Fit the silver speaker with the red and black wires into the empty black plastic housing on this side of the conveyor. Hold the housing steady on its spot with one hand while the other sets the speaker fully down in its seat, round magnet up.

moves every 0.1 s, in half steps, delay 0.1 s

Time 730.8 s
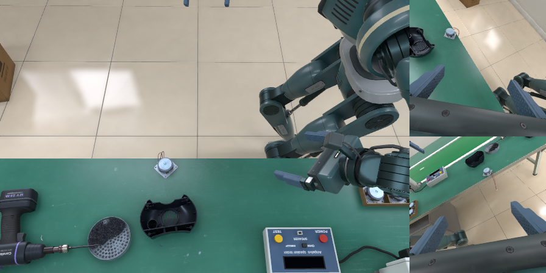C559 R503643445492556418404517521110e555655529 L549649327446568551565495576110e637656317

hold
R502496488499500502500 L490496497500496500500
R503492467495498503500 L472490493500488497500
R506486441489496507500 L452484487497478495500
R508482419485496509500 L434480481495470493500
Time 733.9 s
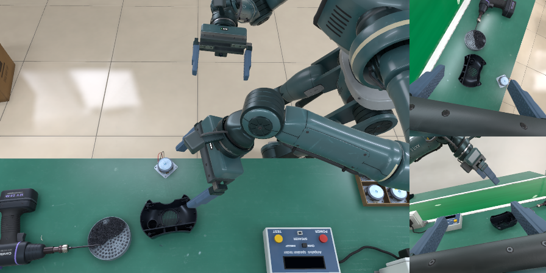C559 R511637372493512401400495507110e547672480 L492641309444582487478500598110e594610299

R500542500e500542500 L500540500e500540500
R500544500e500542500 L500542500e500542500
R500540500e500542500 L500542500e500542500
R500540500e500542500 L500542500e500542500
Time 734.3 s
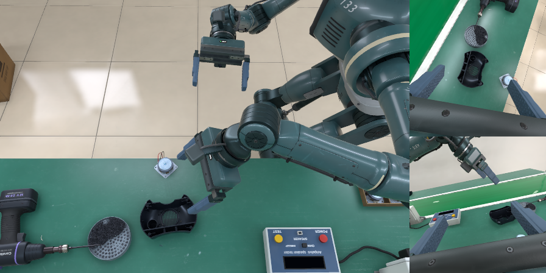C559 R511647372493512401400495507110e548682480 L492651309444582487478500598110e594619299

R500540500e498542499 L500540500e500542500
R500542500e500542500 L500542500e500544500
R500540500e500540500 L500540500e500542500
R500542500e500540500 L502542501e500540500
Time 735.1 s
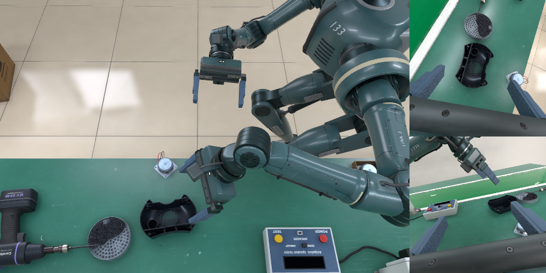C559 R511664372493512401400495507110e548699480 L492668309444582487478500598110e594637299

R500540500e500540500 L500540500e500540500
R500538500e498540499 L500538500e500540500
R500542500e498542499 L500542500e500542500
R500540500e498542499 L500540500e500542500
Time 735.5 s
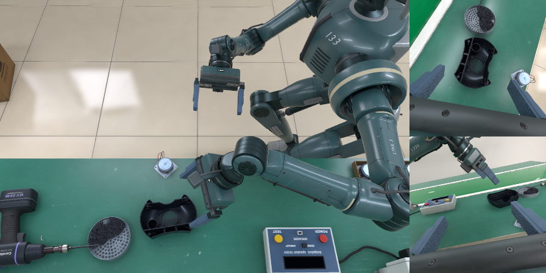C559 R511673372493512401400495507110e548708480 L492677310444582487478500598110e594646299

R500534500e496538499 L500534500e500540500
R500522500e494528498 L500522500e499530502
R500510500 L500512500e500516500
hold
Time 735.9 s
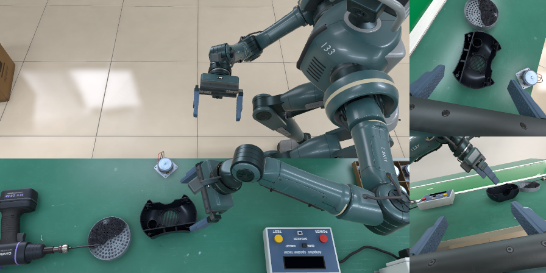C559 R511680372493512401400495507110e547715479 L492684310444582488478500598110e594654299

hold
hold
hold
L498504499
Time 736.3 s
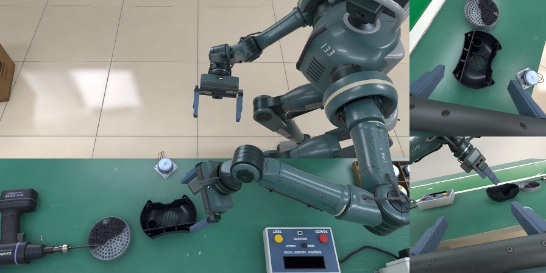C559 R511680372493512401400495507110e547716479 L492684309444582487478500598110e594654299

L494520495
L487538490
L484552488
L484554488
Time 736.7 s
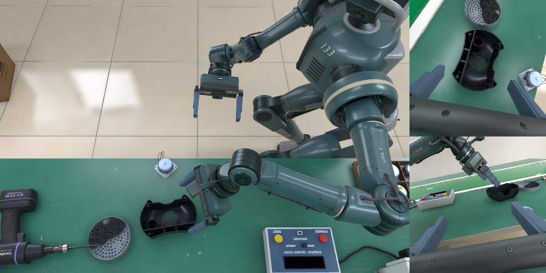C559 R511680372493512401400495507110e547716479 L491688308444582487478500598110e593654299

L491542493502500501500
L497528498
L500514500
hold
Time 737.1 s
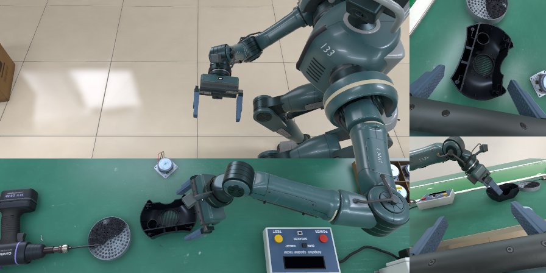C559 R511680372493512401400495507110e547716479 L489697307444582488479500598110e593656299

hold
L500500500500500500474
hold
hold
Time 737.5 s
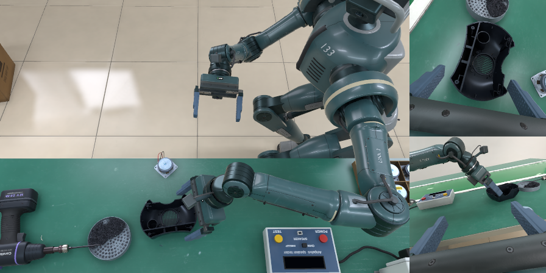C559 R511680372493512401400495507110e547716479 L489697307444582488479500598105e593656299

hold
hold
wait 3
L505500507500498500500
L512500514
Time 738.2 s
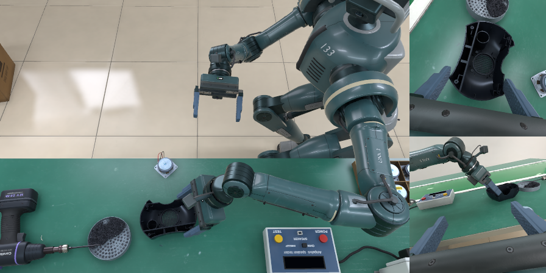C559 R511680372493512401400495507110e547716479 L489697307444582488479500598090e593656299

L518500522500496500500
L522500527500494500500
L523500529501492498500
L523500529501494498500
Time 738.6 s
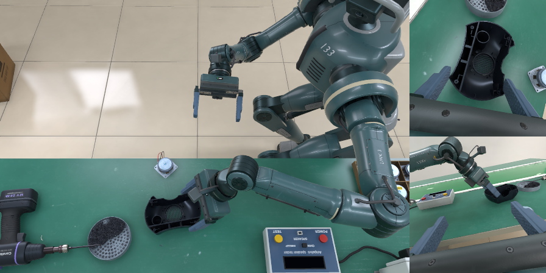C559 R511680372493512401400495507110e547716479 L492697311444582486475500597090e594657298

L523500529500494500500
L523500529500494500500
L523500529500494500500
L523500529500494500500
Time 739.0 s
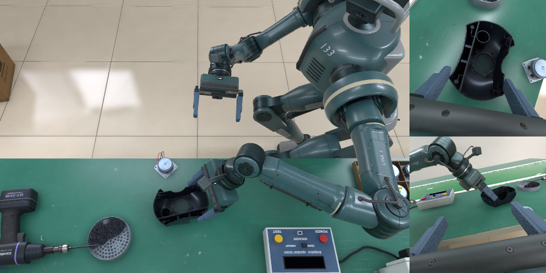C559 R511680372493512401400495507110e547716479 L497697317445582483471500596090e596658298

L519500525500494500500
L514500518501496498519
L507500511
hold
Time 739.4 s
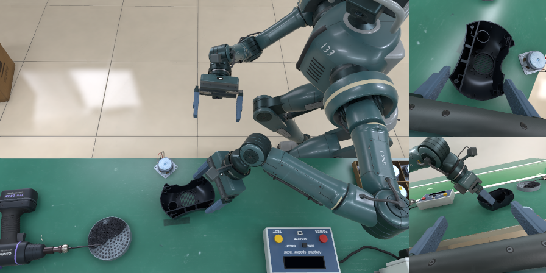C559 R511680372493512401400495507110e547716479 L501697322446582481467500594096e596658298

hold
hold
hold
L499486502
L498470503
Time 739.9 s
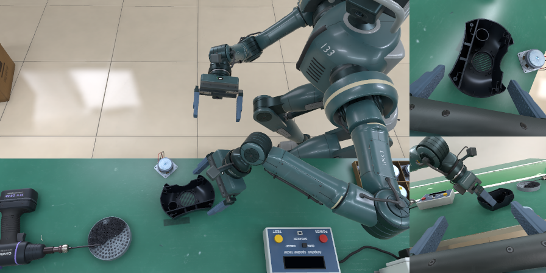C559 R511680372493512401400495507110e547716479 L501697323446582482467499594109e596658298

L492450507
L486442512e477472510
L468452528501494496500
L447476545502488491460
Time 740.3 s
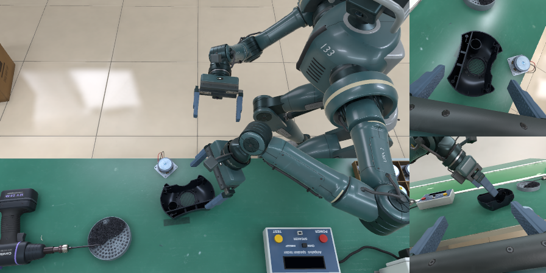C559 R511680372493512401400495507110e547716479 L499687325446582482466499594109e594654299

L434496557503486490460
L430510562503486490460
L428514562505484491465
L432514561505486491500
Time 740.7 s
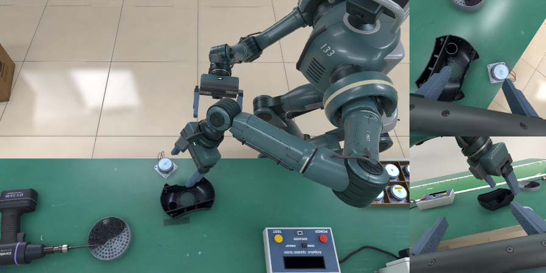C559 R511680372493512401400495507110e547716479 L485686336455586478457500590085e576639309

L443512549503488492500
L460508535502492494500e451496543
L478504518501496498500
hold
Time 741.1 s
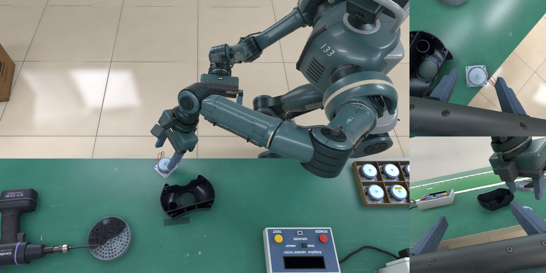C559 R511680372493512401400495507110e547716479 L474688345461589477450501586063e561634322

hold
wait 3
L500500497
hold
L501498498
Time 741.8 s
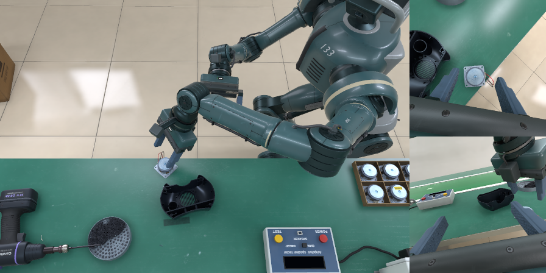C559 R511680372493512401400495507110e547716479 L473688345461589477450500586063e560634323

hold
hold
L497522498
L495544496
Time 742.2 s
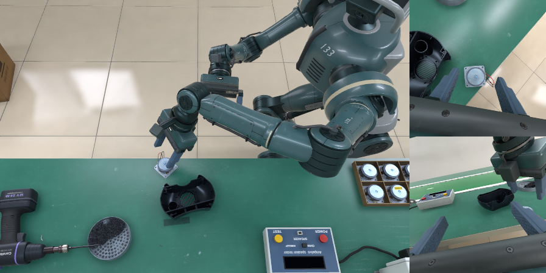C559 R511680372493512401400495507110e547716479 L474688345461589477450500586063e560634322

L495560496501500498500
L496558499
L498548499
L500534500e495520493
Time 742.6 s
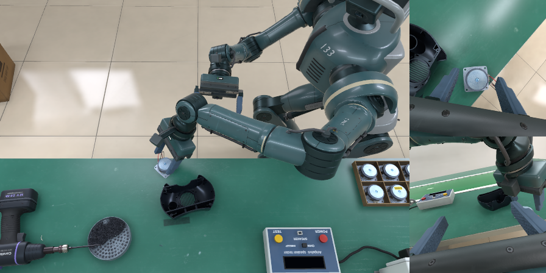C559 R511680372493512401400495507110e547716479 L472698345461589477450500586063e558637322

L500518500e499512494
hold
hold
L500498500500500500460
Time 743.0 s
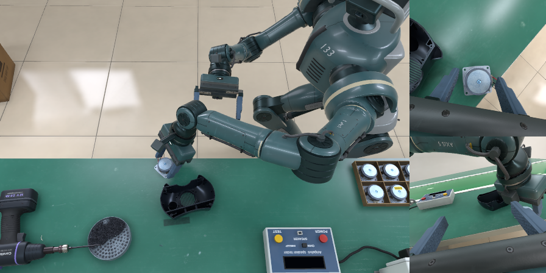C559 R511680372493512401400495507110e547716479 L472703344461589477450500586063e558640322

L500498500500500500460
L500498500500500500460
L500500500500500500460
L500502500500500500460
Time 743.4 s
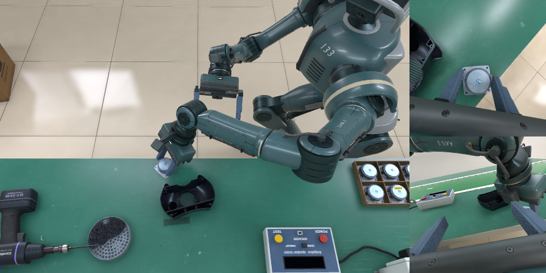C559 R511680372493512401400495507110e547716479 L472703345461589477450500586044e558640322

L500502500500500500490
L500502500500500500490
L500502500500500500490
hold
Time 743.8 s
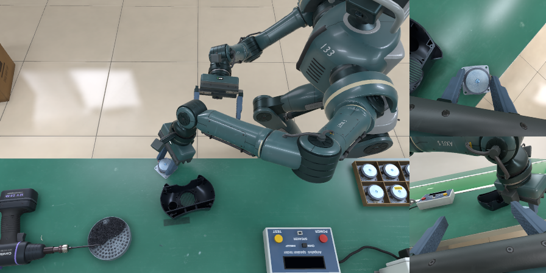C559 R511680372493512401400495507110e547716479 L472703345461589477450500586044e558639322

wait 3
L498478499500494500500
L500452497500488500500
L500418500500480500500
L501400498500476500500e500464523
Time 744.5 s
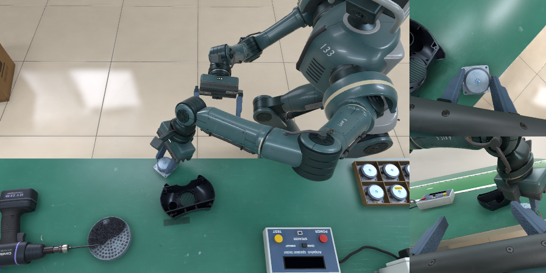C559 R511680372493512401400495507110e547716479 L472698344462589476446500584044e558638323

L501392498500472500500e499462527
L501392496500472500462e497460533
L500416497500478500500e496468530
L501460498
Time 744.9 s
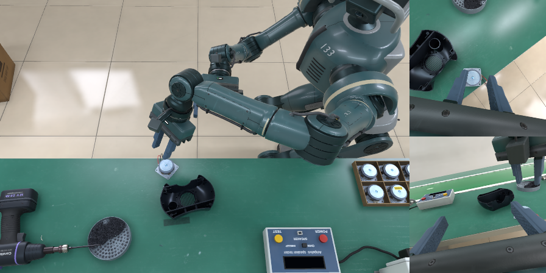C559 R511680372493512401400495507110e547716479 L473677344467589469431500572033e558629328

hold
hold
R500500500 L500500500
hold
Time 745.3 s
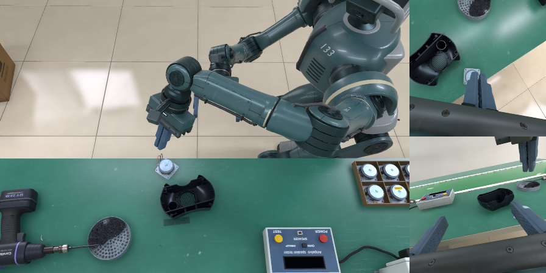C559 R511680372493512401400495507110e547716479 L473671344469589468428499569000e558627330

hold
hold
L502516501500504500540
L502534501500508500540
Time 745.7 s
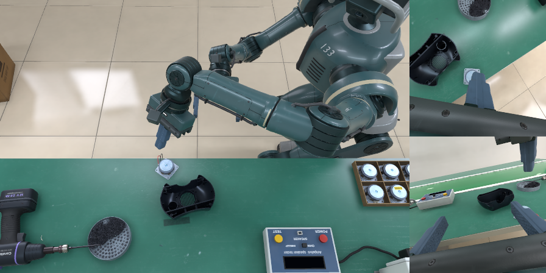C559 R511680372493512401400495507110e547716479 L473671344469589468428500569000e558627330

L503554500500514500540
L504564501500516500540
L506560499500514500540
L504544501500512500535
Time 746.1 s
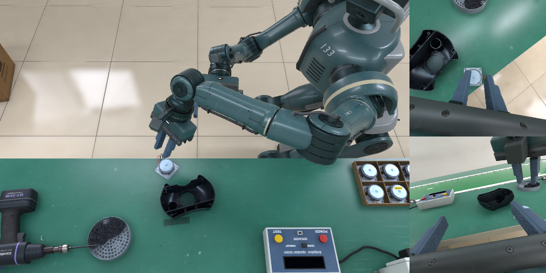C559 R511680372493512401400495507110e547716479 L474681344466589471434500575028e559630326

L502522501
L502508501
L500502500
hold
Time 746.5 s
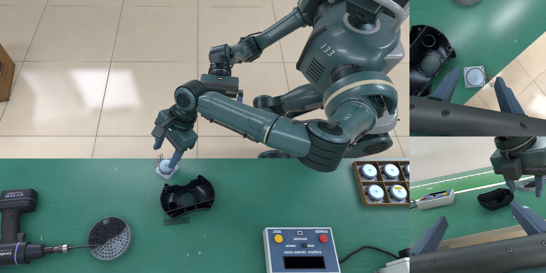C559 R511680372493512401400495507110e547716479 L474687344464589472438500579064e559632324

hold
hold
hold
L499500502
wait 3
L498522499e495512496
L497544498e492522494
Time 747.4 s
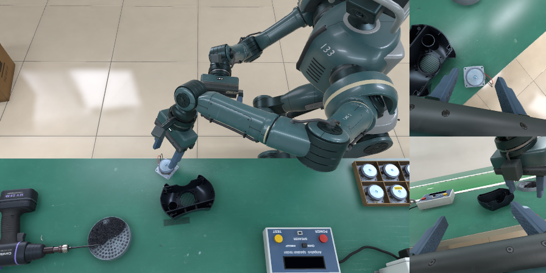C559 R511680372493512401400495507110e547716479 L474687344464589472438500579063e559632325

L497560495e489524494
L498558496497500500500e491520495
L500550497
L500536500500500500500
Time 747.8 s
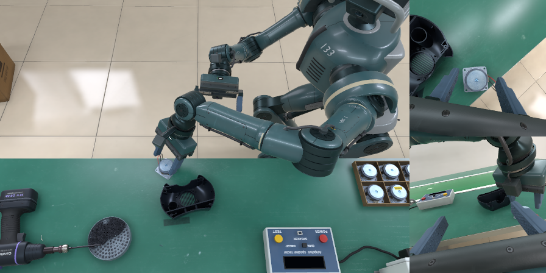C559 R511680372493512401400495507110e547716479 L473698343464589472438500579063e557637324

L500518500
hold
hold
L500498500500500500460
